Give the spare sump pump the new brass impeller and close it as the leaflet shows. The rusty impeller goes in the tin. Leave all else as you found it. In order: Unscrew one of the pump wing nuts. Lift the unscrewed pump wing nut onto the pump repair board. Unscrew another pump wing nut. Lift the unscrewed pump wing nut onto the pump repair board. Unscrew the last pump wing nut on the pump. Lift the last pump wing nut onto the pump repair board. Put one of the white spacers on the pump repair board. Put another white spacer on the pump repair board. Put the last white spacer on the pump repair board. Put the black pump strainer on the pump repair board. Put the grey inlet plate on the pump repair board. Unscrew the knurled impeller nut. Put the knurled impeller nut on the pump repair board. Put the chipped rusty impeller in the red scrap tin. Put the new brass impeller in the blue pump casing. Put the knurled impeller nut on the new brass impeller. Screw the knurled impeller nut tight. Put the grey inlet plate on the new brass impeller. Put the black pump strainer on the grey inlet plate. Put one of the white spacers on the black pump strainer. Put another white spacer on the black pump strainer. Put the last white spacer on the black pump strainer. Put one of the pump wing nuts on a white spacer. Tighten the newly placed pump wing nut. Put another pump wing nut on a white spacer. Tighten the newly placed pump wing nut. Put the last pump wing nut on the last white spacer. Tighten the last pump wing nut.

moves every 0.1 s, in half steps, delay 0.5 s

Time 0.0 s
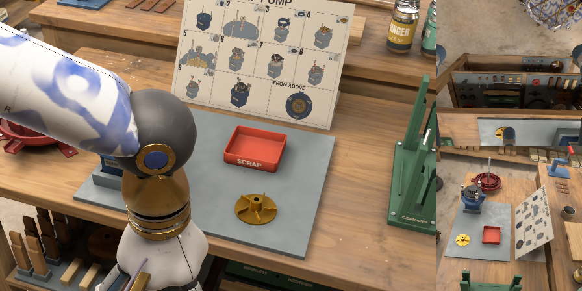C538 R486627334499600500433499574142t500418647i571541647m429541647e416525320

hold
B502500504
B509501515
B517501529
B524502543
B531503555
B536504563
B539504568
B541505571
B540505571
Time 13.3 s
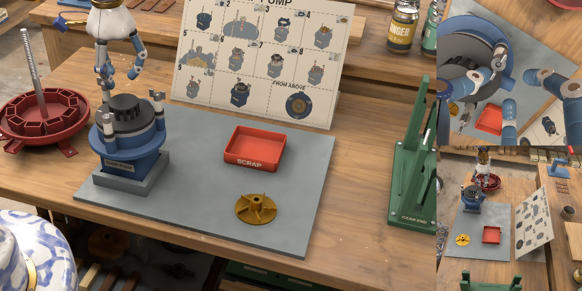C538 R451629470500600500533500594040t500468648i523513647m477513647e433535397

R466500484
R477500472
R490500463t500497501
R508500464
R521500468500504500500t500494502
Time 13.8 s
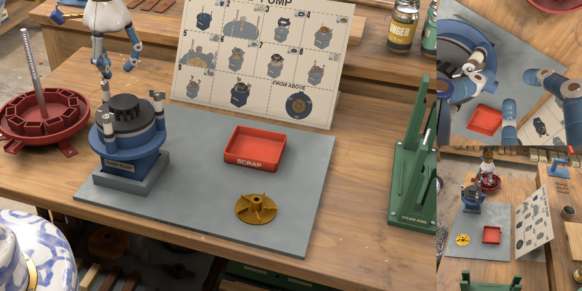C538 R447629477500600500532500595036t500474646i523513647m477513647e433538402

R516506474500518500500t500494502
R505512478500532500500t500494501
R498508487500524500500
Rt500500499
R500500500500502500500t500502500
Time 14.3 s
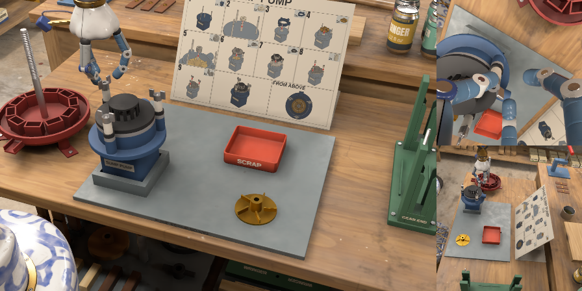C538 R444629469500600500533500594034t500477645i523513647m477513647e430534396

hold
Rt500502500i497498500m503498500
R500500500499498502500t500507500i492496500m508496500
Rt500512500i489494500m511494500
R500500500500496500500t500512500i495497500m505497500
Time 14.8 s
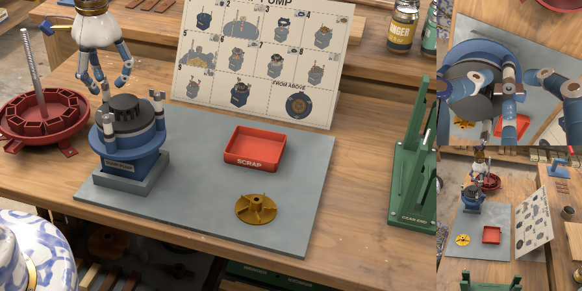C538 R445631466500600500548500588038t500471646i523513647m477513647e429533393

R500498500500490500500t500506500m505497500
R503498499500484500500t500501498i496498497m504498497
R503500499500474500500t500507496i489494495m510494495e511500497
R502500501501444498500t500511495i485492493m514492493
R502498501501412498500t500512495i485492493m515491492
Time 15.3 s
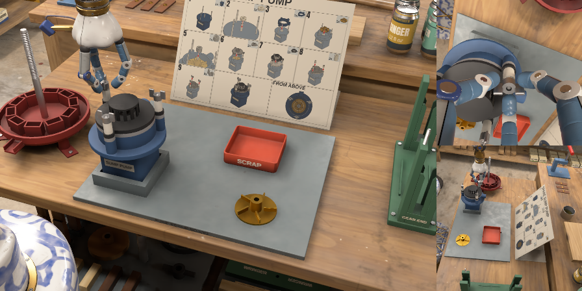C538 R445631466500600500547500588020t500481647i516509647m485509647e430533393

R503498499498398499500
R503498499498396499500m514492492
R503498499500396500500
R503498499501394498500
R504498500499394497500
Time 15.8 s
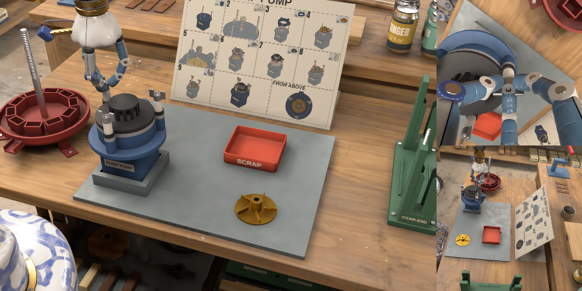C538 R445631466500600500514500599012t500485646i512505646m488507646e431533393

R504498500499396497500
R502498501500396500500
R502496501500402500500
R502488501500438500500
R502476501
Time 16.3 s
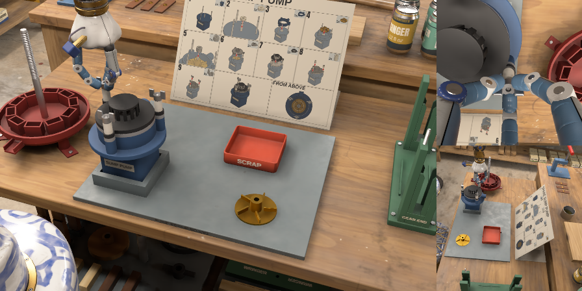C538 R445631465500600500424500565011t500486646i511505646m489507646e435533392

R505460507500500500500
R509452516500508500500i486495492m513490492
R522466539500516500500t500508497i487496494m512491493
R537486563500526500500t500509496i486495493m513490492
R545504581500534500500i487495493
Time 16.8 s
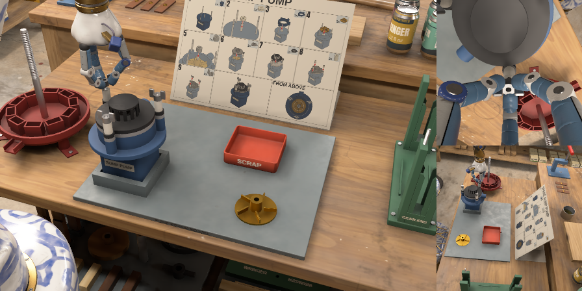C538 R445629465499600500400499495011t500486646i511505646m489508646e439534391

R547514586500536500500m514491491
R548526584501536498500t500510495m514492492
R545540581501538498500
R540556574503538499500
R534570564503538499500
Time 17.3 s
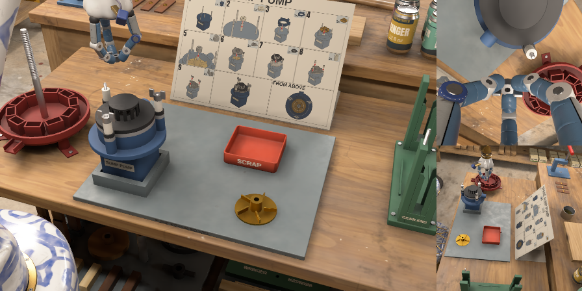C538 R451621476499600500401499510010t500485646i510505646m488507647e441537396

R528582549503538499500
R520592538503538499500
R514598525503538499500
R506602514503538499500
R503602506501534498500
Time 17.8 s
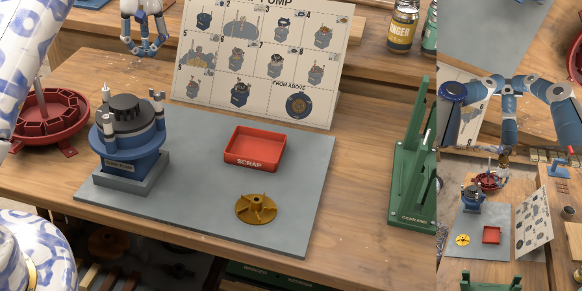C538 R463632498499600499410500544010t500486646i510505646m488507647e447557418

R501598503501528498500
R500584500503518499500
R500566500
R500542500
R500524500500500500500t500508496i490496494m512492493
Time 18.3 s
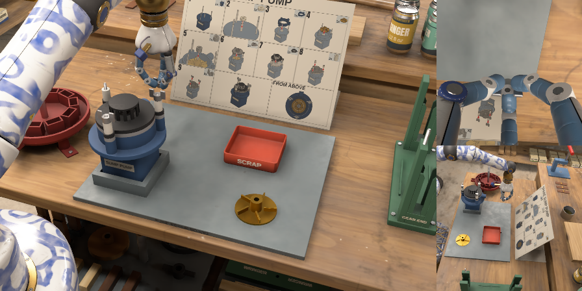C538 R467658506500600499431500573010t500486646i510505646m488507647e448574429

R500510500t500506497i492497496m510494494
R500502500m511493494
hold
hold
hold
